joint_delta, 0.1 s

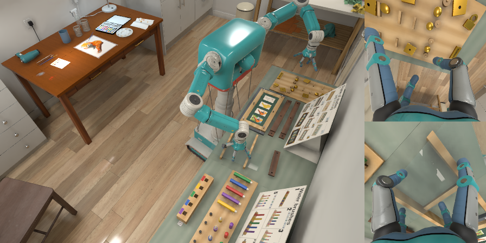R joints 56 84 -75 105 87 -66 -71, 399 -439 39, -1 0 -100, -27 96 1, 92, tips 0 -53 123, 79 0 120, 0 53 123, -78 0 121. L joints 72 94 -76 124 -84 76 -62, 359 391 160, 0 0 -100, -29 -96 0, 45, tips 0 29 123, 96 0 109, 0 -29 123, -96 0 108. Torso joints 464. Base. Camera 738 -1179 1246, -46 44 -77, 73 69 -4

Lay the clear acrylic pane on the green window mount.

R500500500500498499501486t500509500i497500502m500485500r501500501 L500500500500500500500501t500500500i501500499m500501500r500500500 B500500500
